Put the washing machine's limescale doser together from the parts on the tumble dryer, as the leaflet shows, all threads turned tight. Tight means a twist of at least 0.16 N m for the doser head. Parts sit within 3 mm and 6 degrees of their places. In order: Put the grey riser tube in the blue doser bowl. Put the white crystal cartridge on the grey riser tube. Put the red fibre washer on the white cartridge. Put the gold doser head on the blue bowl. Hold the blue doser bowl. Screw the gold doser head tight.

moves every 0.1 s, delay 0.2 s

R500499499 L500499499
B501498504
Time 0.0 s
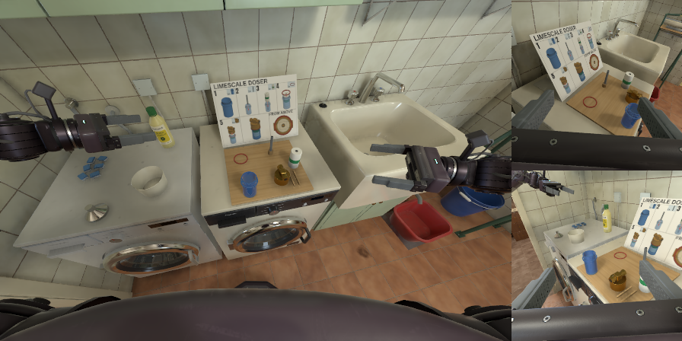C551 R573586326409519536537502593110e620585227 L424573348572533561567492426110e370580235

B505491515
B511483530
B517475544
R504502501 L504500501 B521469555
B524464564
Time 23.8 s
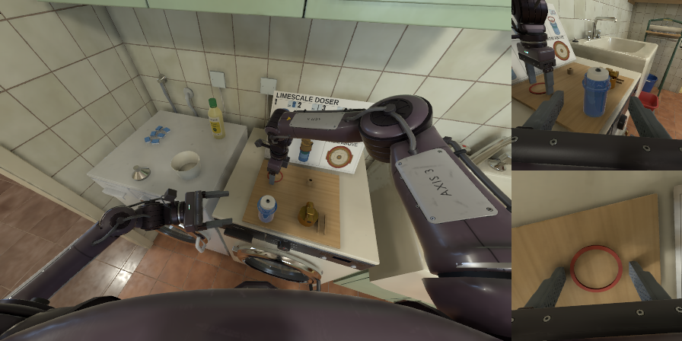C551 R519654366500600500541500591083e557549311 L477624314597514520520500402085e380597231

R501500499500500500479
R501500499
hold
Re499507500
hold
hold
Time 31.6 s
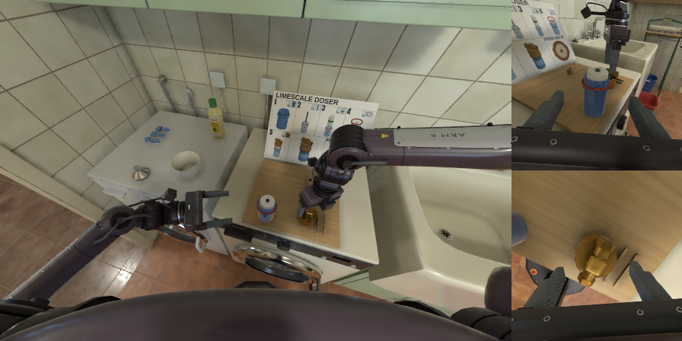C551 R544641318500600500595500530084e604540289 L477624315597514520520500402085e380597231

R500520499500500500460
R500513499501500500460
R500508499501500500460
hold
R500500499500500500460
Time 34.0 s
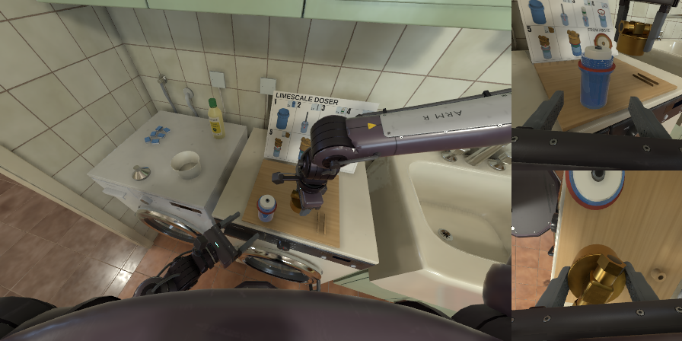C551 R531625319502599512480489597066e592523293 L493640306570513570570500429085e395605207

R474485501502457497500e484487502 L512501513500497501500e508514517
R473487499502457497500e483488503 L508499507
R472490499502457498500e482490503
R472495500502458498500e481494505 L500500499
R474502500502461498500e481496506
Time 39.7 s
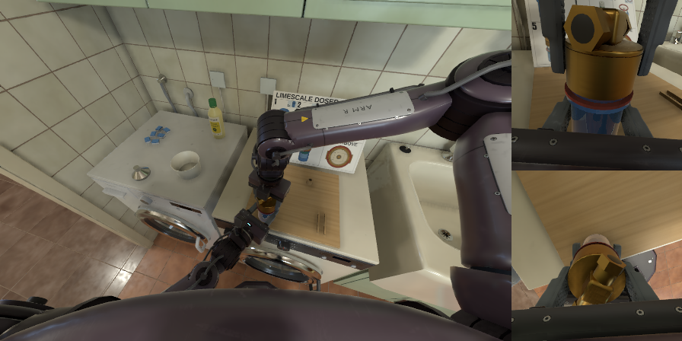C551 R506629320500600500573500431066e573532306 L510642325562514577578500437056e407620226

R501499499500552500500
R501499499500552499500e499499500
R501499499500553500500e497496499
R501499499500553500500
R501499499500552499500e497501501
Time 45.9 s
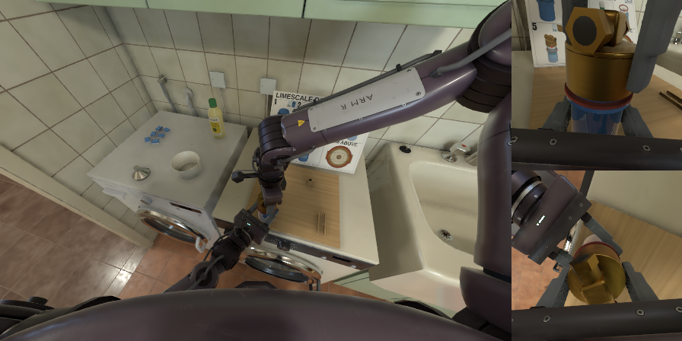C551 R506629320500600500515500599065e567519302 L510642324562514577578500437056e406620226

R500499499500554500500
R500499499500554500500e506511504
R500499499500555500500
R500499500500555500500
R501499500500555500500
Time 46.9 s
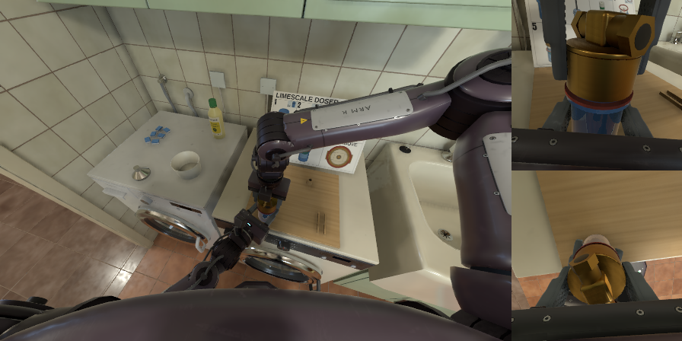C551 R506630320500600500585500447065e573533306 L510642325562514577578500437056e407620226

R501499499500554500500e498497499
R501499499500555500500
R501499499500555499500e500502501
R501499499500555500500e498498500
R501499499500554500500
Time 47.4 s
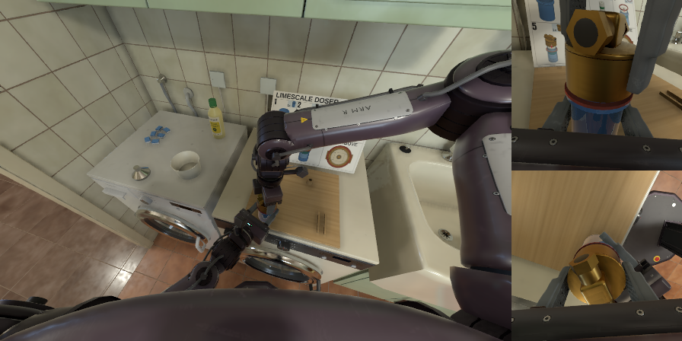C551 R506629320500600500487500401065e573533306 L510642325562514577578500437056e407620226

R501499499500554500500e500500500
R501499499500555500500e499497499
R501499499500552500519
R501499499500535500500
R501499499500518500500
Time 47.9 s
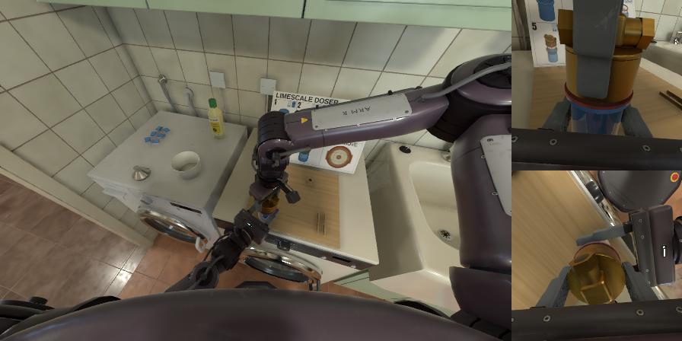C551 R506630320500600499409500459065e574534306 L510642325562514577578500437056e407620226

hold
R500499499500501500500
R500499498500500500500
hold
hold
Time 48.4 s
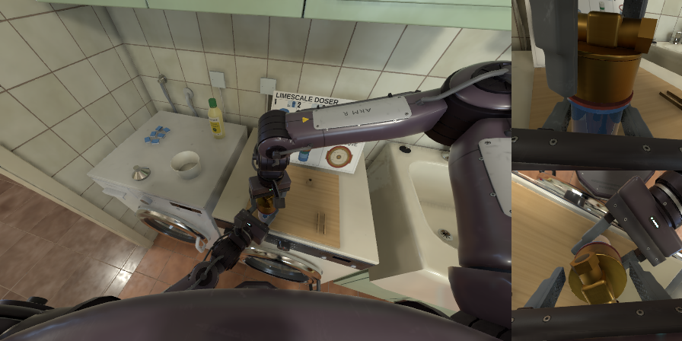C551 R506629320500600499403500475084e574535306 L510642325562514577578500437056e406620226

hold
R500500499500478500500e496493499
R500500499500456500500
R500499499500448500500
R500499499500448500500e494488498
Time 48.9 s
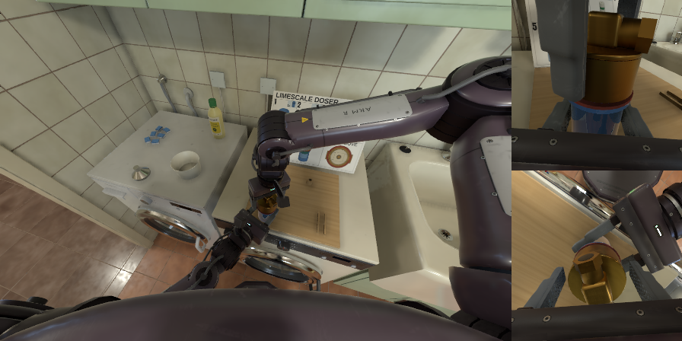C551 R506629320500600499417500445084e573532306 L510642325562514577578500437056e407620226

R501499499500448500500
R501500499500448500500e494487497
R500500499500448500500
R500499499500448500500
R500499499500448500500e493487496
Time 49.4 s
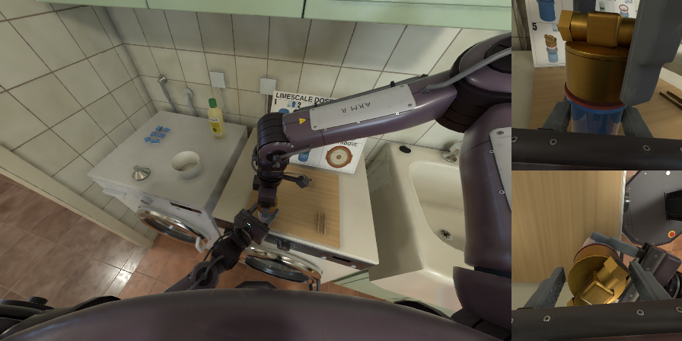C551 R506630320501600499500499400084e570526304 L510642325562514577578500437056e407620226

R500499500500448500500
R500499499500448500500e492486495
R501499499500448501500
R501499499500448501500
R500500499500448500500e490487495
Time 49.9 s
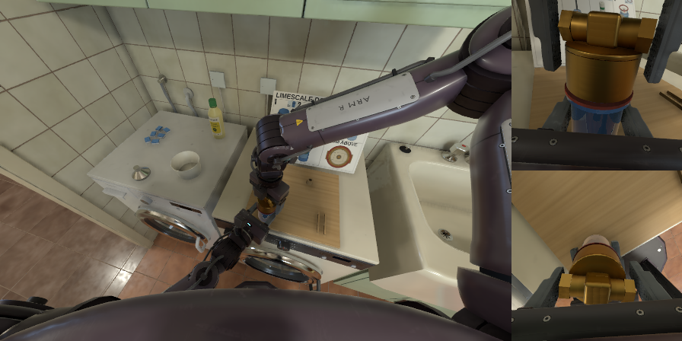C551 R506629320501600500584499446084e566519302 L510642325562514577578500437056e407620226

R500500499500448500500
R500499500500448500500
R501499499500448500500
R500499499500448501500e497495497
R500499499500448501500e499498498
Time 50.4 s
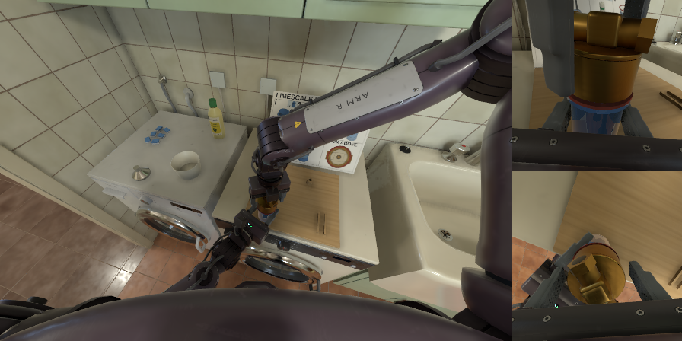C551 R506630320501600500587499549084e561512299 L510642325562514577578500437056e407620226

R500500499500451500460e501501501
R500500499500462500460
R500499499500474500460
R500499499500487500500
hold
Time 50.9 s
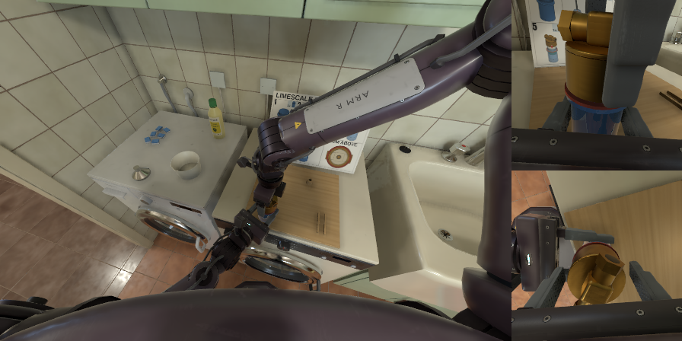C551 R506630320500600500534500594083e560511298 L510642325562514577578500437056e407620226

R501500499500500500460
R501500499500500500490
R501500499500500500490
R501500499500500500490
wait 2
R501500499501523500500
R501500499501545500500
R501500500500553500500
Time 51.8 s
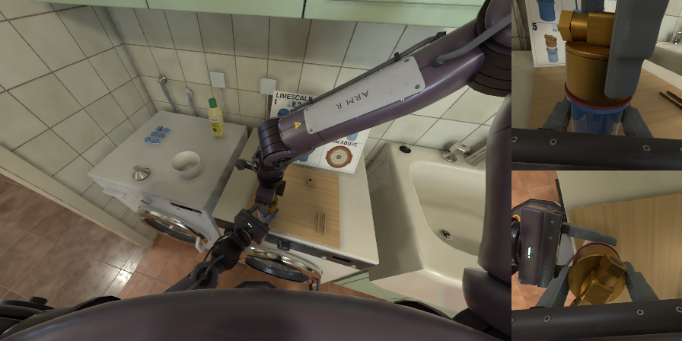C551 R506630320500600500545500589065e561512299 L510642325562514577578500437056e407620226

R501500500500553500500e508513506
R501500499501553500500
R501500499501553500500
R501500499500553500500e506513506
R501500499500553500500
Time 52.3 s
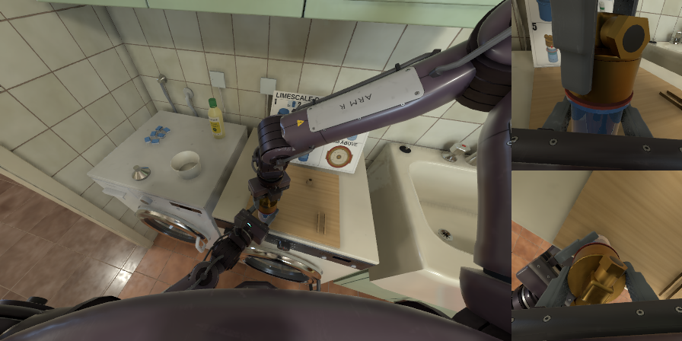C551 R506629320500600500600500509065e567519302 L510642325562514577578500437056e407620226

R501500499500553499500
R501500499500553499500
R501500499500553499500e503512504
R501500499500553499500
R501500499500553499500
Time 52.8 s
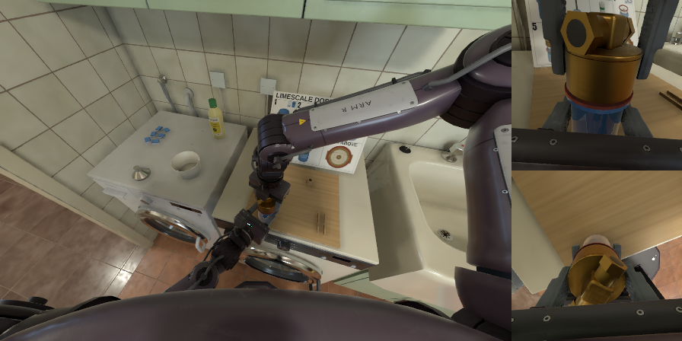C551 R506630320500600500568500427065e571527304 L510642325562514577578500437056e407620226

R501500499500554499500e503510503
R501500499500553500500
R500500499500553499500
R500500499499553500500e499502501
R501500499500553500500
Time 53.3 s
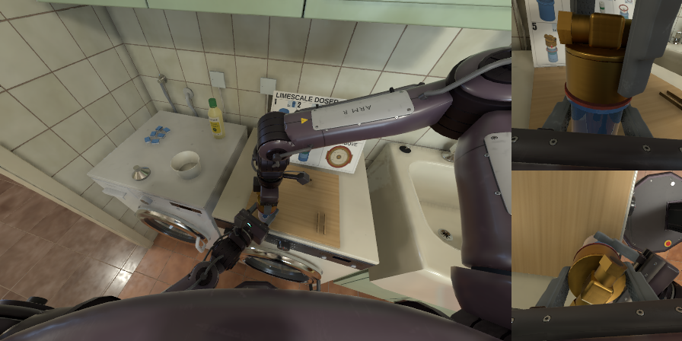C551 R506630320500600500475500403065e573533306 L510642325562514577578500437056e407620226

R500500499500553500500e501505501
R500500499499551500519
R500499499499535500500
R500499499500517500500
R500500499500506500500
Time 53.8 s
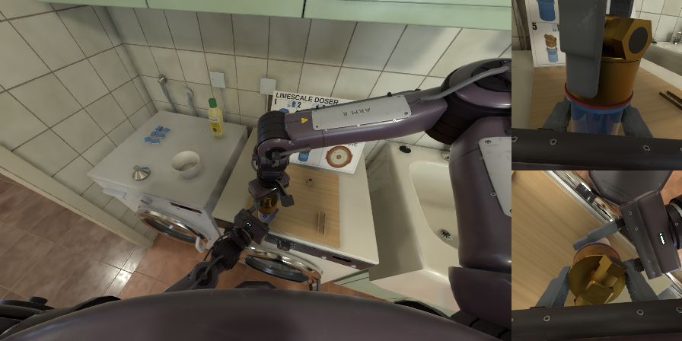C551 R506630320500600500406500466065e574536306 L510642325562514577578500437056e407620226

hold
hold
R500499499500500500500
hold
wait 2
R501499499500477500500
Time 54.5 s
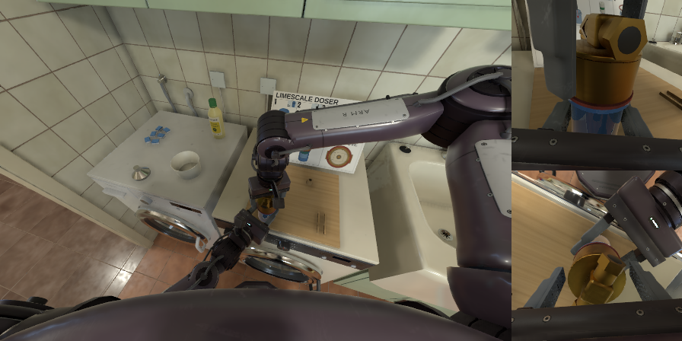C551 R506630320500600499403500474084e574536306 L510642325562514577578500437056e407620226

R501499499500454500500e496489498
R500500499500446500500
R500500499500445500500e494487498
R500499499500445500500
R500499499500445500500
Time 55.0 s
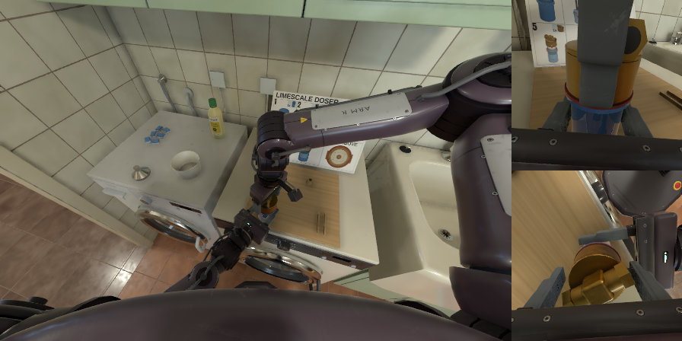C551 R506630320500600500447500415084e572531305 L510642325562514577578500437056e407620226

R501500498500445500500e494488497
R500499499500445500500
R500499499500445500500e492486496
R500500499500445500500
R500499500500445500500e492486495
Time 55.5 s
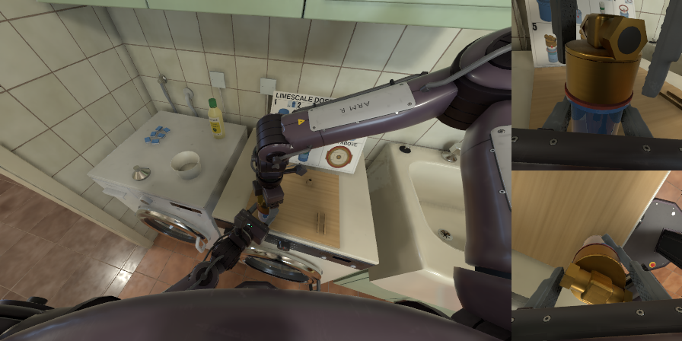C551 R506630320501600500556500417084e569524304 L510642325562514577578500437056e407620226

R500499499500445500500
R501499499500446500500
R501500499500445500500e491486494
R500499499500445500500
R500499499500445500500
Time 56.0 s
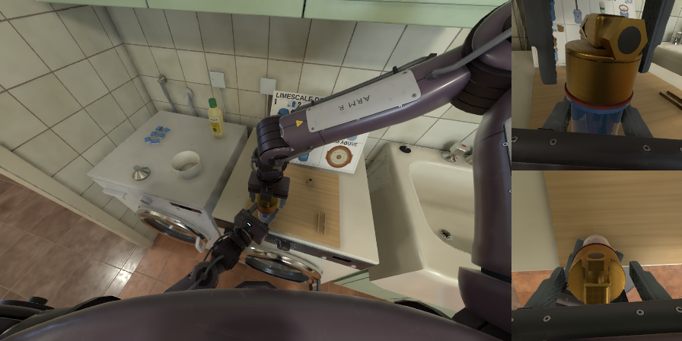C551 R506630320501600501600499496084e564516301 L510642325562514577578500437056e407620226

R500499499500445501500e490488494
R500500499499445501500e496494497
R501500499500446500500e499499500
R501500499500446500500e501502501
R500499499500445500500e502503501
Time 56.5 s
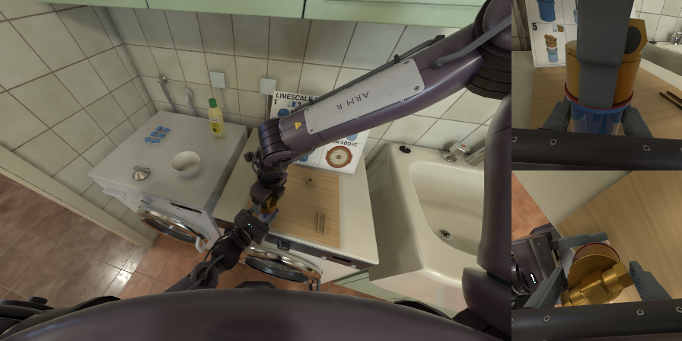C551 R506630320500600500545500590084e561512298 L510642325562514577578500437056e407620226

R500499499500445500500e500501500
R500499499500445500500e499500500
R500499499500447500460e499499500
R500500499500460500460e500501501
R500500499500474500460e503505503
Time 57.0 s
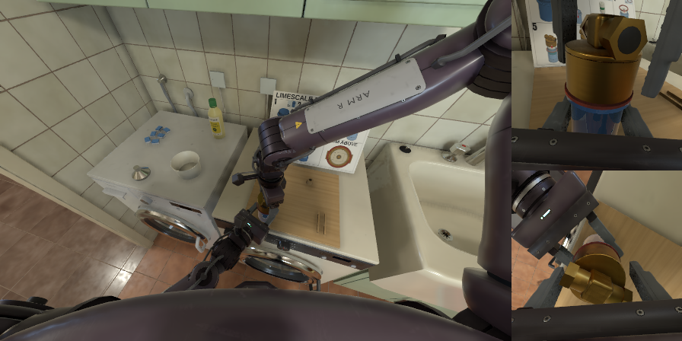C551 R506630320500600500448500586084e561512298 L510642325562514577578500437056e407620226

R500500499500487500500
R501499499500496500460
R501499499500500500490
R501499499500501500490
R501499499500500500490
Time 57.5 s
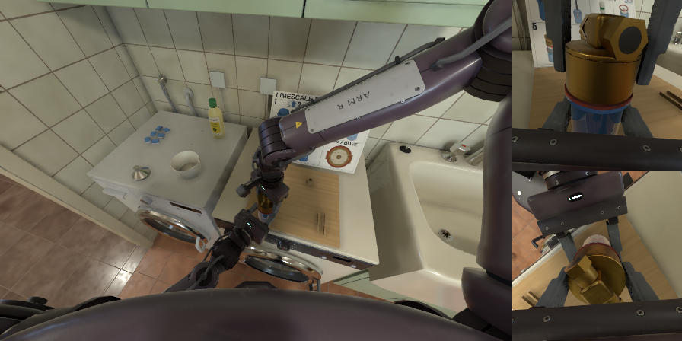C551 R506630320499600500434500576066e562513299 L510642325562514577578500437056e407620226

R501499499500500500500
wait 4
R501499500500522500500
R501499500500543500500
R501499500500550500500
R501499499500551500500
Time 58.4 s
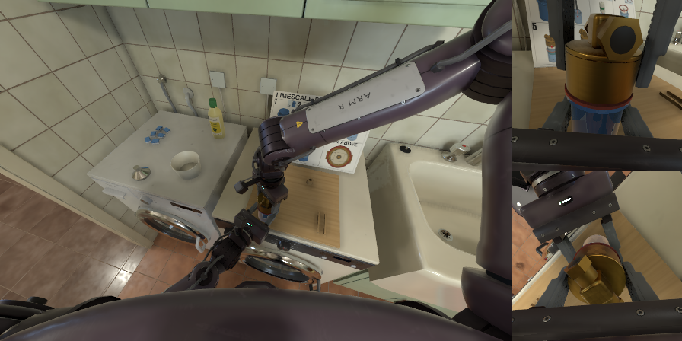C551 R506630320499600500470500596066e564515300 L510642325562514577578500437056e407620226

R501499499500551500500
R501499499500551500500
R501499499500551500500e505511504
R501499499500551500500
R501499499500550499500
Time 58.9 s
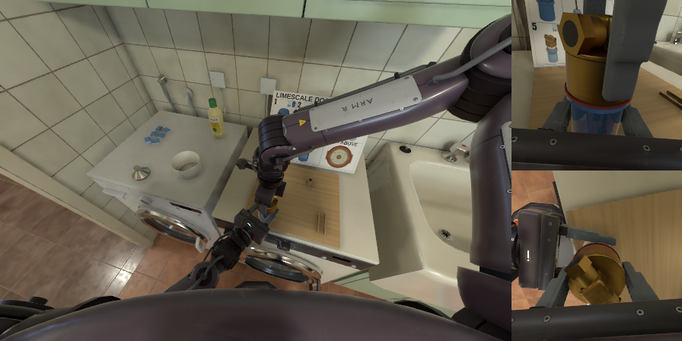C551 R506630320499600500554500584066e569522303 L510642324562514577578500437056e407620226

R501499499500551500500
R501499499500551500500
R501499499500551499500e502511504
R501499499500551499500
R501499499500551500500e502509502
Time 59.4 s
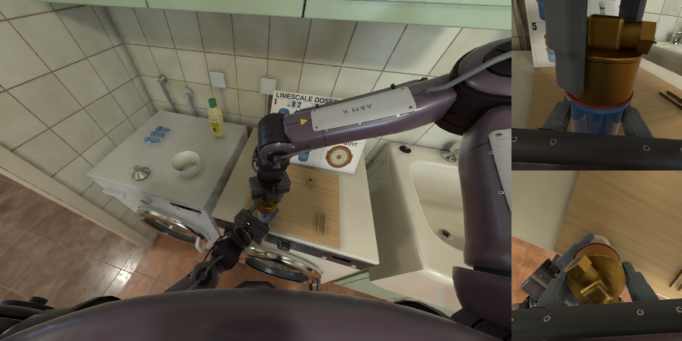C551 R506630320500600500600500493066e572530305 L510642324562514577578500437056e407620226

R501499499500551500500
R500499499500549499500e498504502
R501499499500542500500e497497500
R501499499500535500500
R500499499500528500500
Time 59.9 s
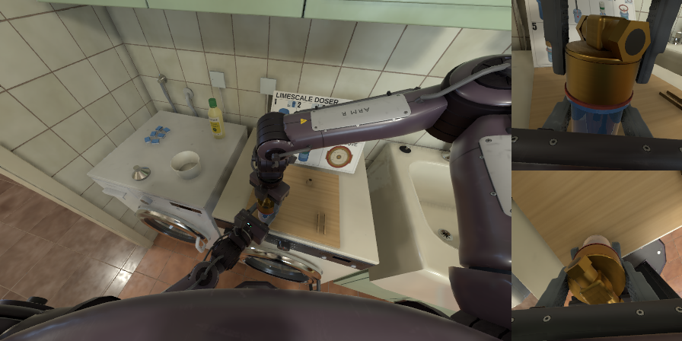C551 R506630320500600500559500419066e573533306 L510642325562514577578500437056e407620226

R500499499500520500500
R501499499500511500500
hold
R501499500500505500500
hold
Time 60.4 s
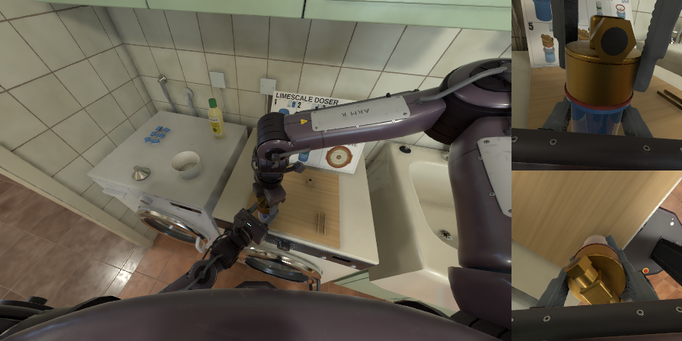C551 R506630320500600500540500408066e573534306 L510642324564514575576500435056e406619227

hold
L500499499500500500500
hold
hold
R501499499
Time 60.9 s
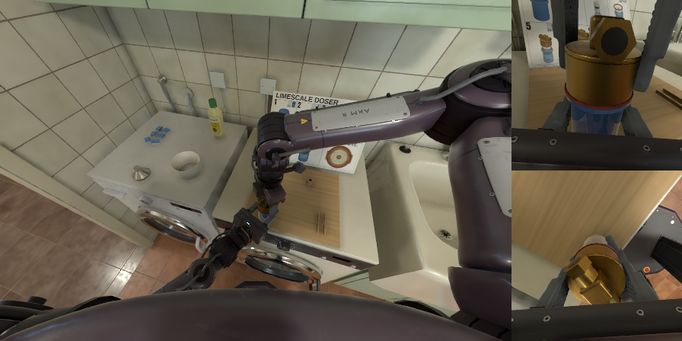C551 R506630320500600500538500408066e573534306 L510642324566514574575500433056e405619228

L501499499500500500500
hold
hold
hold
R501499499500501500524 L500499499500499500529
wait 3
